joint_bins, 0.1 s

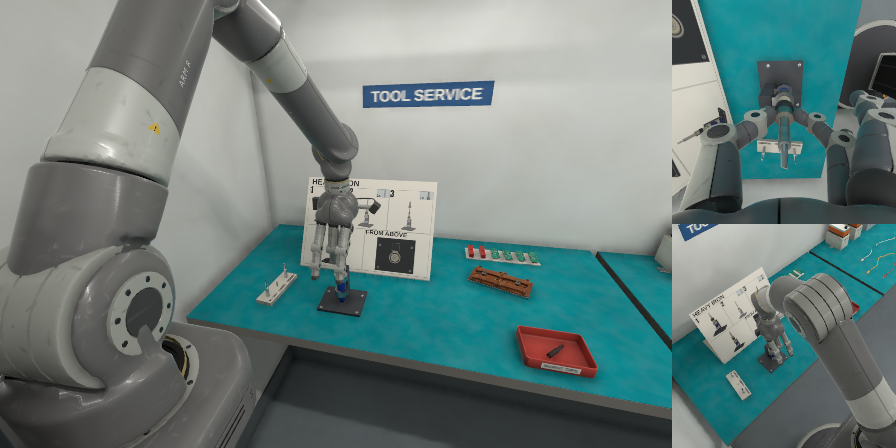R joints -5 36 -18 104 2 49 152, 595 -85 161, 0 0 -100, -100 9 0, 20, tips 0 -22 175, 30 94 177, 0 22 179, -30 95 176. Torso joints 827. Base. Camera -97 -284 590, 87 26 -43, 26 -96 -5

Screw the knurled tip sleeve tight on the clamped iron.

127 125 127 128 126 131 127 41 128 127 128 128 128 128 128 130 128 128 129 128 128 128 128 128
